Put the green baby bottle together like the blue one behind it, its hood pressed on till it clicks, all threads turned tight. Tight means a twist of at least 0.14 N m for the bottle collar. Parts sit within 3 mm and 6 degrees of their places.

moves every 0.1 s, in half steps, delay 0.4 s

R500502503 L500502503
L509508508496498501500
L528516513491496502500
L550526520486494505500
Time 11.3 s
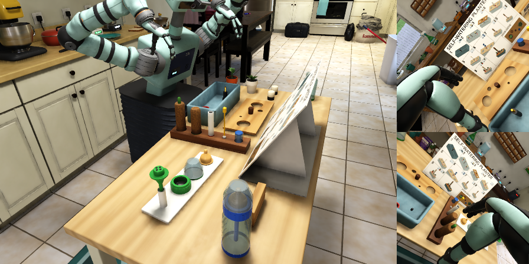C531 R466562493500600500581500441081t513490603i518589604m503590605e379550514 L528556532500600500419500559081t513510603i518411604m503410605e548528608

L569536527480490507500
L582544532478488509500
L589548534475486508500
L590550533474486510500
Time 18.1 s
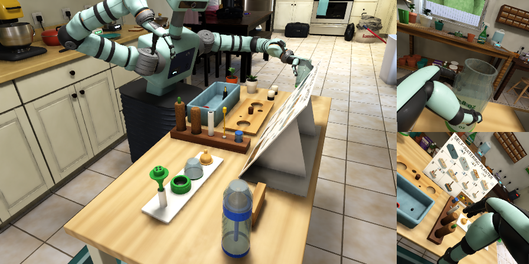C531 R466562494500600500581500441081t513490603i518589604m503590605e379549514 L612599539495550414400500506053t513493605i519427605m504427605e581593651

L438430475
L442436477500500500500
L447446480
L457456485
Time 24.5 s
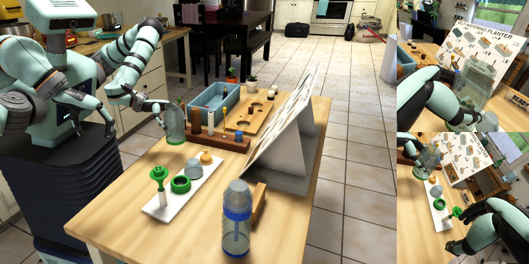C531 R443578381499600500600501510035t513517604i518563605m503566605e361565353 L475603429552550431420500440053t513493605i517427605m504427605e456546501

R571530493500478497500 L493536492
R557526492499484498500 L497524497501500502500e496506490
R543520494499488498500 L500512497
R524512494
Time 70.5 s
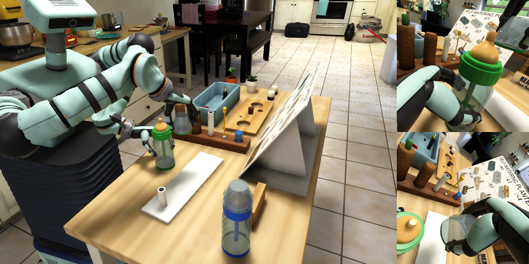C531 R483589417500600500588500547045t513511605i518569606m503569605e408570367 L468618425555551434423500436053t512492604i517427605m504426605e452555488

R490560506501506502500e480504486
R500560497501504502500e482508486
R503546497501502502500t504541485e485504489
R502526499e490498495
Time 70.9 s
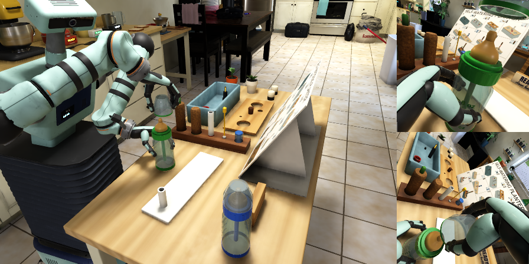C531 R470584425500600499592500539045t513511605i518569606m504569605e402562365 L468618425555551434423500436053t512492604i517427605m504426605e452556488

R502510499t505544484i498472493m500483496
Rt506545482i498471492
Rt506546482m500482495
hold
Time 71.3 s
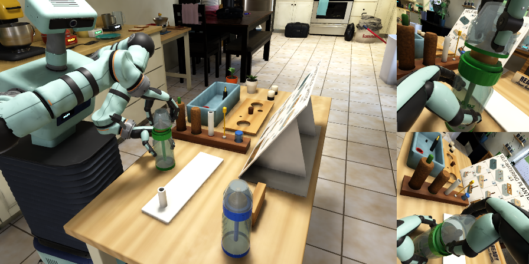C531 R470593425500600500593500537046t512510604i518569606m504569605e401565363 L468618425555551434423500436053t512492604i517427605m504426605e452555488

R502504496
R499506496502500499500t503547482
R500508497
R502510496
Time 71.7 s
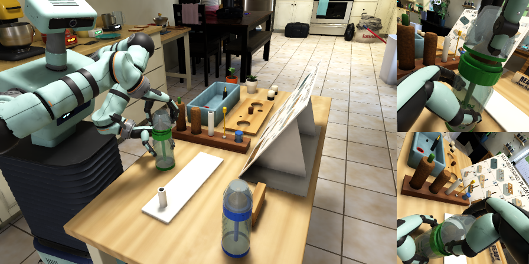C531 R470593425499600500593501537048t515509605i516570605m502570605e401565363 L468618425555551434423500436053t512492604i517427605m504426605e452555488

R503514497
R503514497
R503514497t501547482m502481495
R503518497
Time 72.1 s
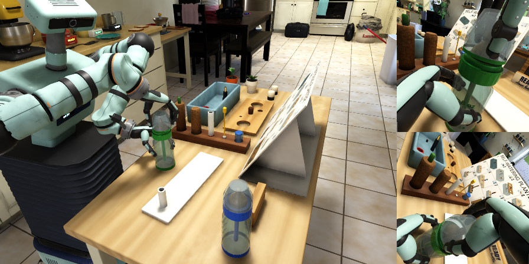C531 R469594425500600500593500537049t515509605i516570605m502570605e400566363 L468618425555551434423500436053t512492604i517427605m504426605e452555488

R503522497
R502526496500500500500
R503528495
R503530495t504548482
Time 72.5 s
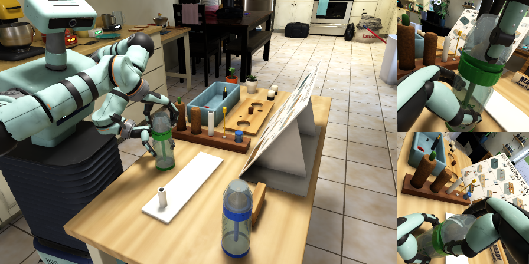C531 R469595425500600500593500537050t514508605i516570605m502570605e400566362 L468618425555551434423500436053t512492604i517427605m504426605e452556488

R503532495
R503534495
R506506495 L505506496
R505506493 Lt505453483m500518496
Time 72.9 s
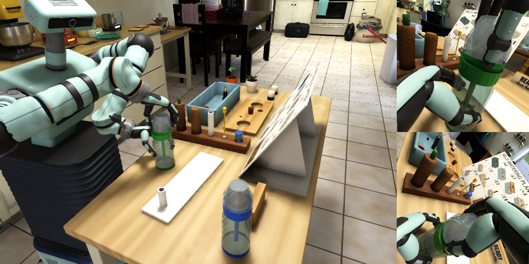C531 R469597426500600500593500537050t514508604i516570605m502571605e400567362 L468618425556551434423500436053t512492604i517427605m504426605e452556488

hold
hold
hold
hold
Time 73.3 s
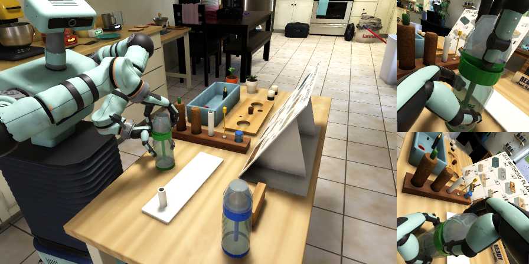C531 R469597425500600500593500537050t515508605i516570605m502571605e401567362 L468618425555551434423500436053t513492604i517427605m504426605e452556488

R503508497
R502504496
R502500496
R503496497
R503494497
R503498497
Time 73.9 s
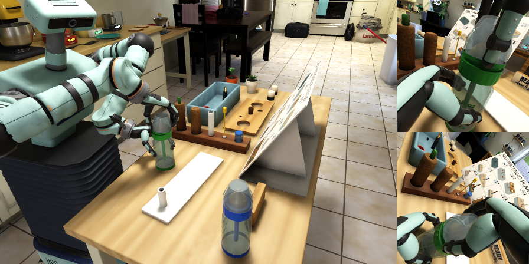C531 R469597425501600500593499537050t516508605i516570605m502571605e400567362 L468618425555551434423500436053t513492604i517427605m504426605e452556488

hold
hold
R503494497
R503486497
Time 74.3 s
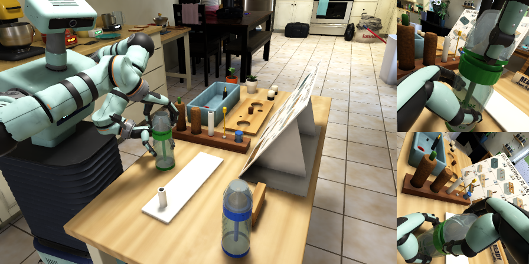C531 R469595425500600500593500537050t516508605i516570605m502570605e400566362 L468618425555551434423500436053t513492604i517427605m504427605e452556488

R503492497
R503500497
hold
hold
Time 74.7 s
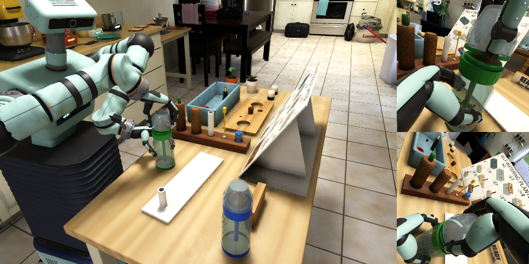C531 R469594425500600500593500537050t516508605i516570605m502570605e400566363 L468618425555551434423500436053t513492604i517427605m504427605e452556488

hold
R505508496
R506512498
R504514499
R503514497 Lt503453483i500533493m500518496
R502514496t501548482m502482496
R503514497
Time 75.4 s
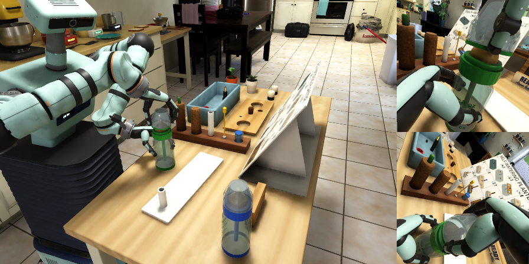C531 R469593425500600500593500537050t516508605i516570605m502570605e400566363 L468618425555551434423500436053t514492604i517427605m504427605e452556488

R503514497
R503514497
R503514497
R503518497
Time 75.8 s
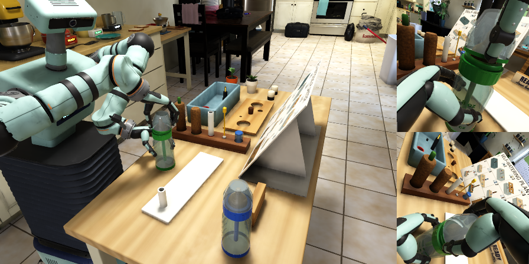C531 R469596425500600500593500537050t515508605i516570605m503571605e400567362 L468618425555551434423500436053t513492604i518427605m503426605e452556488

R505522496
R505526496
R505530496
R503534495
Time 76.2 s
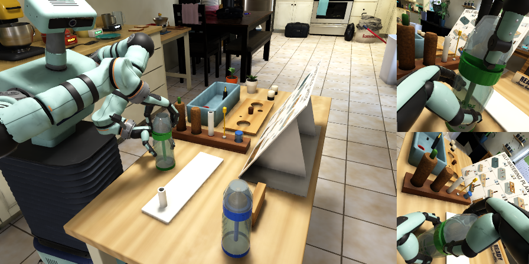C531 R469597425501600500593499537050t514508605i517570605m503571605e400567362 L468618425555551434423500436053t513492604i518427605m503426605e452556488

R503538495
R505540496
hold
R505528493
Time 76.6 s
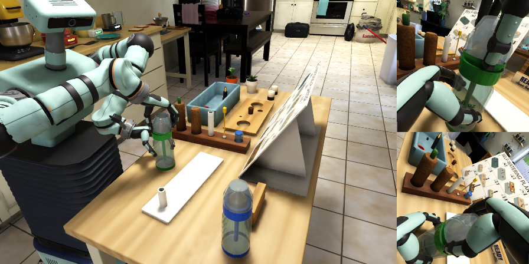C531 R469597425501600500593499537050t513508604i516570605m503571605e400568362 L468618425556550434423500436053t513492604i518427605m503426605e452556488

hold
hold
R505524493
R505520493
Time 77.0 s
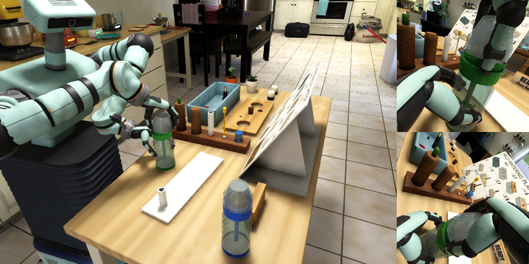C531 R469599426501600500593499537049t514508604i516569605m503571605e401568362 L468618425556550434423500436053t513492604i518427605m504426605e452556488

R505516493
R505512493
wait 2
R505504496
hold
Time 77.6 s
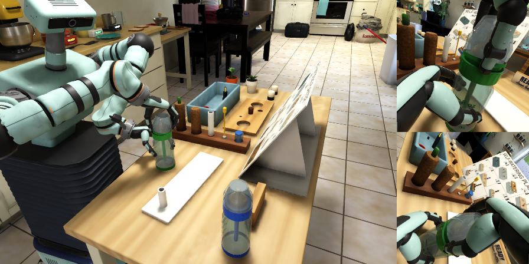C531 R469599426501600500593499537049t514508604i517569605m503571605e401568362 L468618425555551434423500436053t513492604i518427605m504426605e452556488

hold
hold
R503504497
hold
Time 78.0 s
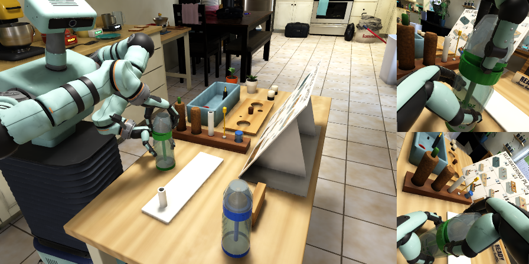C531 R469598425500600500593500537049t514508604i517569605m503571605e401568362 L468618425555551434423500436053t513492604i518427605m504426605e452556488

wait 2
Rt504547483i500472493
R503508497t501524496i500486498m500491499
R503512495t499500500i499500500m500500501
R503514495t500499500i500501500m500501500
Rt500499500i500501500m500502500
Rt500499500i500502500m500502500
Rt499498500i500503500m500504500
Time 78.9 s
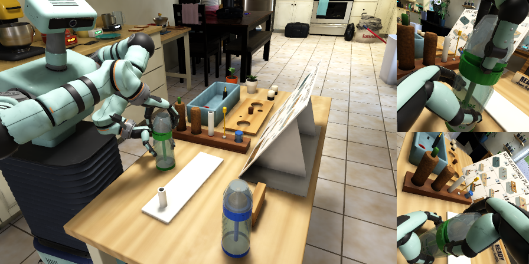C531 R469598425501600500593499537050t514507605i517570605m503571605e400568362 L468618425555551434423500436053t513492604i518427605m503426605e452556488

Rt499492499i500509500m500508500
Rt498492499i501509500m500509500
Rt499495500i501505500m501505500
Rt499501501i501500500m501500500
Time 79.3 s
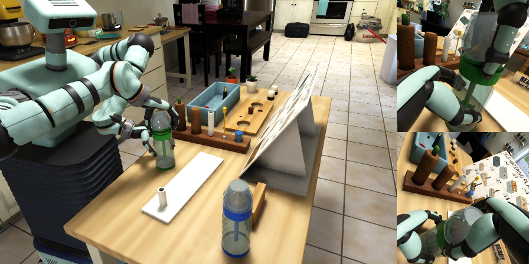C531 R469599425500600500593500537057t514503604i517572605m503573605e400568362 L468618425555551434423500436053t513492604i518427605m503426605e452556488

Rt500503501m500497500
Rt500503500
R503502497t500502500i500499500
hold
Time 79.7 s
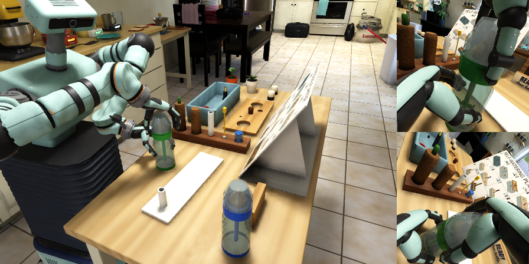C531 R469600425500600500593500537072t513496604i517580605m503582606e400568362 L468618425555551434423500436053t513492604i518427605m503426605e452556488

R503502497
hold
R503498497
R503492497
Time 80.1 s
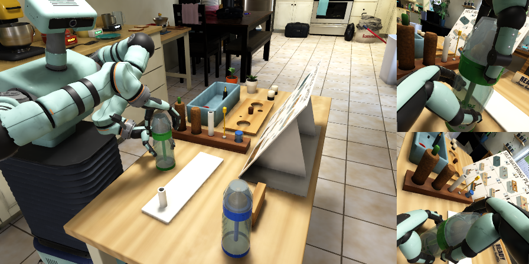C531 R469599425500600500593500537067t513499604i518579605m503579606e400568362 L468618425555551434423500436053t513492604i518427605m503426605e452556488

R503486497
R503484497
R503484497
R503488497
R503494497
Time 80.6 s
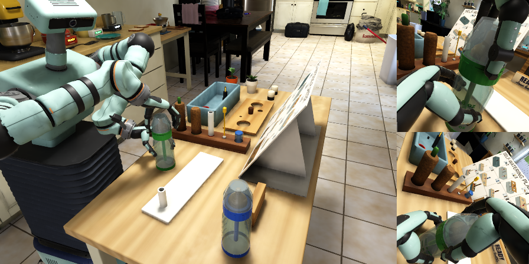C531 R469598425500600500593500537067t513500604i518579605m503579606e400567362 L468618425555551434423500436053t513492604i518427605m503426605e452556488

hold
R503502497
hold
hold
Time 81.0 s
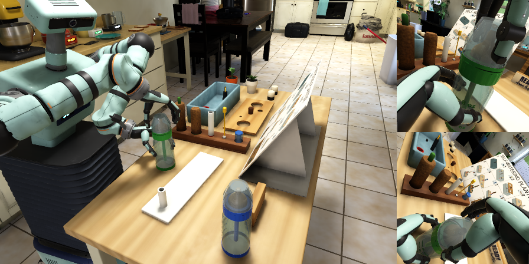C531 R469594425500600500593500537067t513500604i518579605m503579606e401566363 L468618425555551434423500436053t513492604i518427605m503426605e452556488

R503506497
R503512495t500501500i500499500
R503516495t500506500i500493500m500494500
R505514496t500512500i500488500m500489500
R503510497t500512500i500487500m500488500
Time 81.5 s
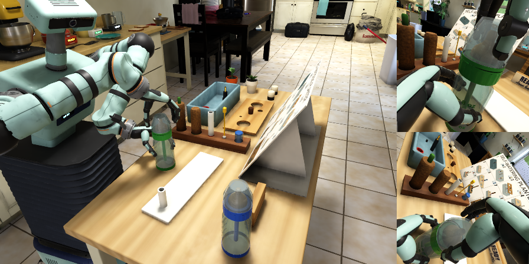C531 R469594425500600500593500537067t513500604i518579605m503579606e401566363 L468618425555551434423500436053t513492604i518427605m504426605e452556488

Rt500499500i500489500m500488500
Rt500511500i500494500m500499499
Rt502532496i499484498m501495498
Rt504549486i499475493m501490496
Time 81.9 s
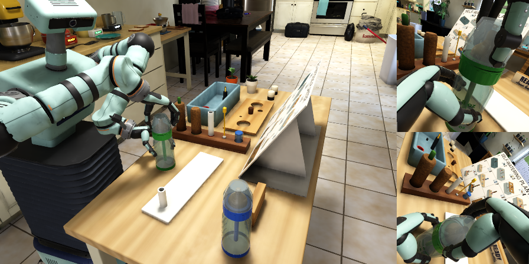C531 R470596425500600500593500537054t513504604i518571605m503571606e400567362 L468618425555551434423500436053t513492604i518427605m503426605e452556488

Rt505549484i499471492m501486496
Rt505549483i499469491m500484496
Rm500483496
L502504496
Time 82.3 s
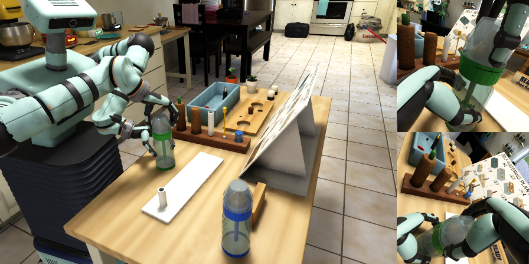C531 R469596425500600500593500537051t513506604i518569605m503570605e400567362 L468618425555551434423500436053t513492604i518427605m504426605e452556488

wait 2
R505508496
R505512496
R503518497
R505522496
R505524496
R505528496500500503500
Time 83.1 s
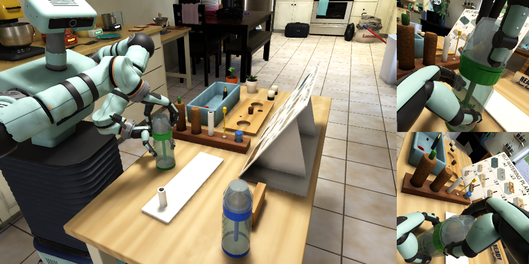C531 R469596425500600500593500537050t513506605i518569605m503570605e400567362 L468618425555551434423500436053t513492604i518427605m504426605e452556488

R506530495
R506532495
R505534496
hold
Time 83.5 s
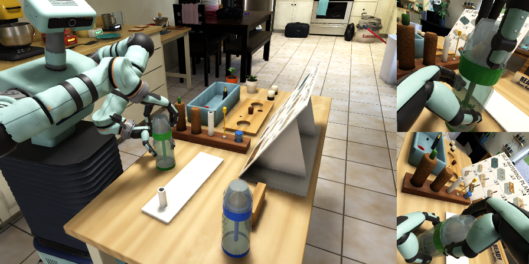C531 R469596425501600500593499537050t513506605i518569605m503569605e400567362 L468618425555550434423500436053t513492604i518427605m504426605e452556488

hold
R506530495
R506526495
R505522493
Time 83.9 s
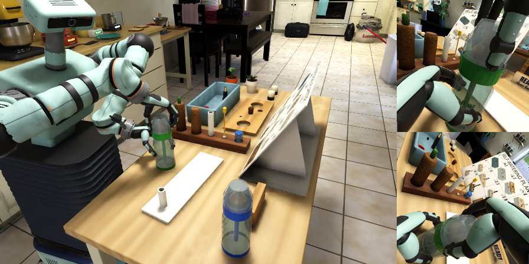C531 R469597425501600500593499537050t513506604i518568605m502569604e401568362 L468618425555550434423500436053t513492604i518427605m504426605e452556488

R503518495
R505514496
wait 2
R505510496 Lt505453483
R505504496
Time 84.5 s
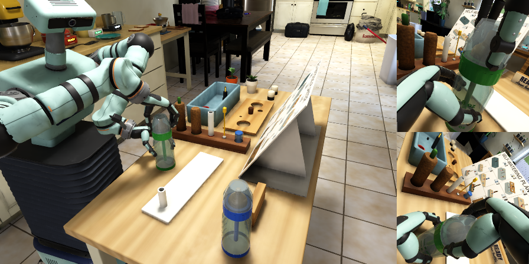C531 R469597425500600500593500537050t513506604i518568605m503569604e401568362 L468618425555551434423500436053t513492604i518427605m504426605e452556488

R505500496
R502498496
R500498497
R502498499
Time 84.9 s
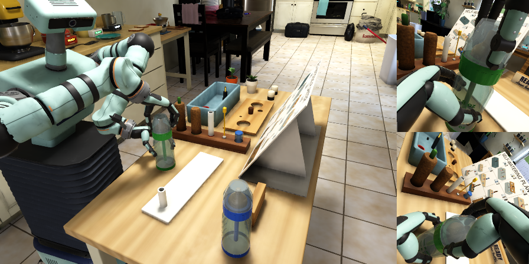C531 R469597425500600500593500537050t513506604i518568605m503569604e401567362 L468618425555551434423500436053t513492604i518427605m504426605e452556488

hold
hold
R503504497t503538491i499476494m501488497
R503508497t501513499i500492499m500496499
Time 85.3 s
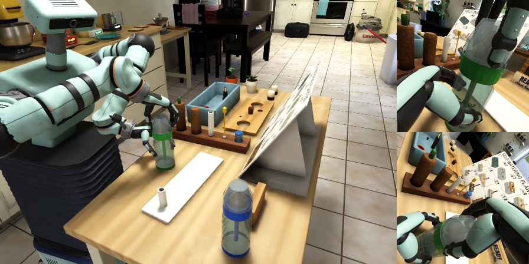C531 R470596425500600500593500537050t513506604i518568605m503569605e401567362 L468618425555551434423500436053t514492604i518427605m504427605e452555488

Rt500499500i500501500m500501500
Rt500499500i500501500m500501500 Lt502463490i499526496m501514498
Rt500499500i500501500m500502500 Lt500487499i499509500m500505500
R502500496t500499500i500502500m500502500 L502504499t500501500i500499500m500499500
R502482496t500496499i500505500m500505500 Lt500501500i500499500
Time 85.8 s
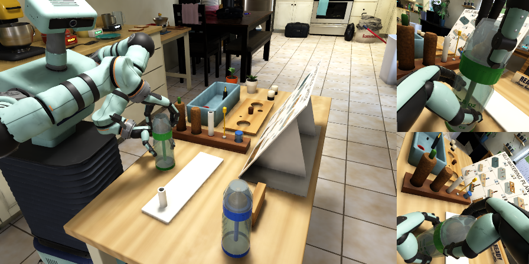C531 R470596425500600500593500537051t513505604i518569605m503570605e401567362 L468618425555551434423500436053t514492604i518427605m503427605e452555488

R503462497t500492499i500511500m500510500 Lt500501500i500498500m500498500
R503444497t500491500i499513500m501514501 Lt501501500i500498500m500498500
R503430497t500495501i499508500m501509501 L499502498t501504499i500495500m500495500
R503430497m501503500e493470504 L489494509t500511499i500490500m500490500e480466499
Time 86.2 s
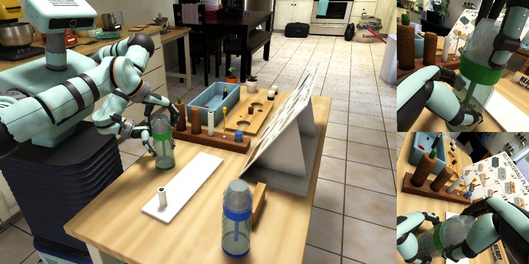C531 R469596425500600500593500537057t513502604i518571605m502572605e401567362 L468618425555551434423500436056t514494604i518426605m504426605e452555488

R503438497t500502500i500499500m500499499e491458511 L480484523t499513499i500488499m500488500e472448501
R503454497 L468474536m500491500e460428506
R503468497t500501500 L457464546e457424511
R503486497 L460466546
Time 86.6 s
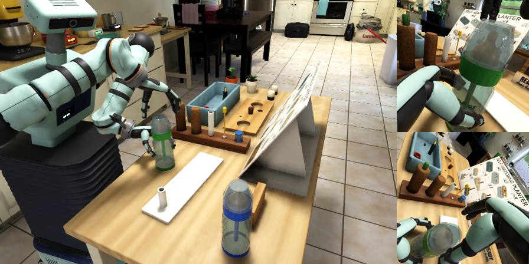C531 R469583425500600500593500537079t513493604i518584605m503585606e401561364 L468618425555551434423500436062t514497604i518423605m504423605e452555488

L468472539t500499501
L476480527i500501501m500501500
L483486517
L491494508
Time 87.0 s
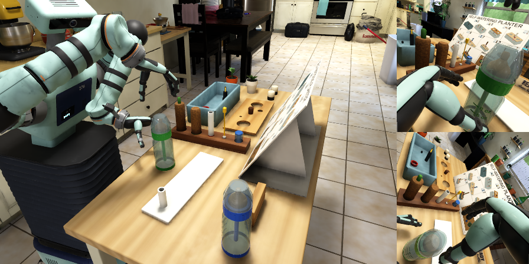C531 R469572425499600500593501537076t513495604i518583605m503584605e402556367 L461612434555550433423500436081t513510603i518411604m504411605e447544490

hold
L502504496
hold
hold
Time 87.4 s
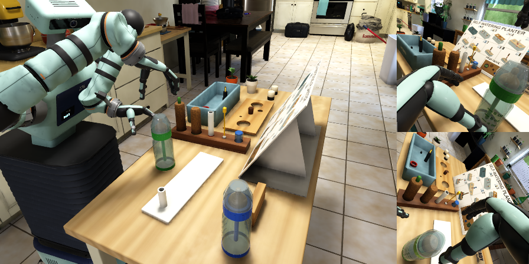C531 R470571425500600500593501537076t513495605i518583605m503584605e402556367 L454606441555550434423500436081t513509604i518413605m504411605e444537494

hold
L502504496
L505506493
hold
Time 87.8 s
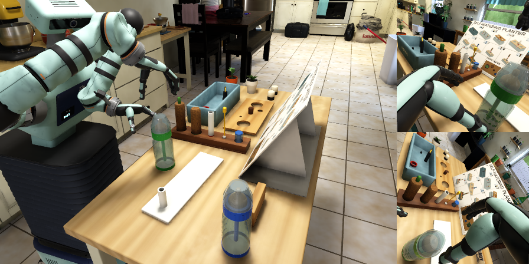C531 R470571425500600500593501537076t513495605i518583605m503584605e402556367 L454606441555551434423500436081t513509604i518413605m504412605e444537494

hold
hold
hold
hold
L502504496
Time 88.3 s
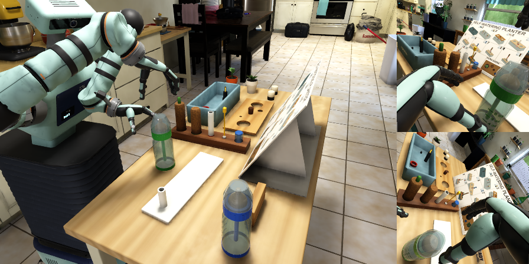C531 R470572425500600500593501537076t513495605i518583605m503584605e402556367 L455606441555551434423500436081t513509604i518413605m504412605e445537494

hold
hold
hold
hold
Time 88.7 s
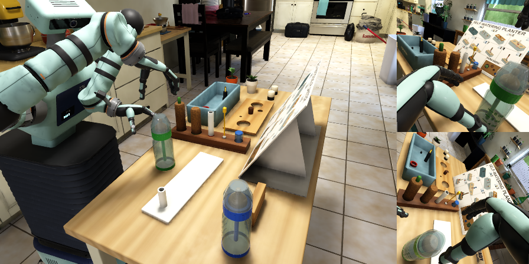C531 R470571425500600500593501537076t513495605i518583605m503584605e402556367 L455606441555551434423500436081t513509604i518413605m504412605e445537494

hold
hold
hold
hold
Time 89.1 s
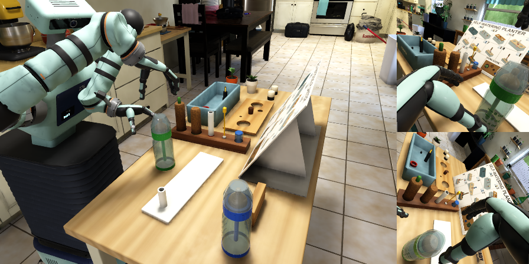C531 R470572425500600500593501537076t513495605i518583605m503584605e402556367 L455606441555551434423500436081t513509604i518413605m504412605e445537494

done
